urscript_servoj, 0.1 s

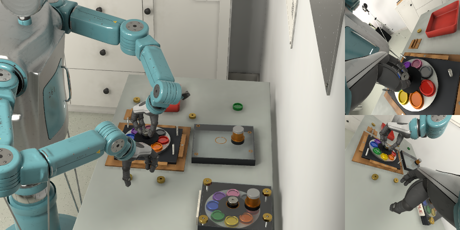R joints 80 74 -80 120 87 -48 -10, 445 -247 93, 1 0 -100, 59 81 1, 70, tips 15 4 124, 23 90 125, 6 90 125. L joints 92 -8 -98 58 109 -111 -145, 426 0 63, 0 0 -100, 83 -55 0, 20, tips 15 -30 124, 24 -65 125, 6 -64 125. Torso joints 268. Base. Camera 690 -1465 1150, -10 82 -57, 99 12 -1
servoj([1.3961, 1.2889, -1.3992, 2.1025, 1.5195, -0.8433, -0.1763]) # right
rq_move(68) # right
set_thumb([0.015, 0.004, 0.124]) # right
set_index([0.023, 0.090, 0.125]) # right
set_middle([0.006, 0.090, 0.125]) # right
servoj([1.6108, -0.1356, -1.7190, 1.0170, 1.8986, -1.9324, -2.5279]) # left
rq_move(203) # left
set_thumb([0.015, -0.030, 0.124]) # left
set_index([0.024, -0.065, 0.125]) # left
set_middle([0.006, -0.064, 0.125]) # left
set_torso([0.268])
set_base([0.000, 0.000, 0.0000])

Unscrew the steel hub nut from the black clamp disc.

servoj([1.3979, 1.2898, -1.3979, 2.1046, 1.5198, -0.8452, -0.1746]) # right
rq_move(69) # right
set_middle([0.006, 0.089, 0.125]) # right
servoj([1.5926, -0.0164, -1.6670, 1.0633, 2.0317, -1.7787, -2.1388]) # left
rq_move(244) # left
set_thumb([0.016, -0.039, 0.122]) # left
set_index([0.023, -0.060, 0.124]) # left
set_middle([0.006, -0.059, 0.124]) # left
